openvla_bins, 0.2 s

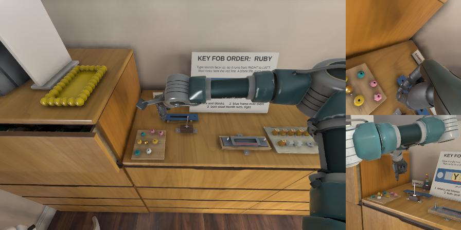R -43 6 587, 1 70 72, -43 -65 63, 0, tips 15 39 125, 17 51 126, 7 44 70, -10 40 63, -21 39 56. Base. Head 0 46. Camera 546, 0 -70 -72

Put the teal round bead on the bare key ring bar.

128 128 128 128 128 128 0 129 131 127 129 126 127 128 128 128 128 128 129 128 128 128 128 128 128 128 128
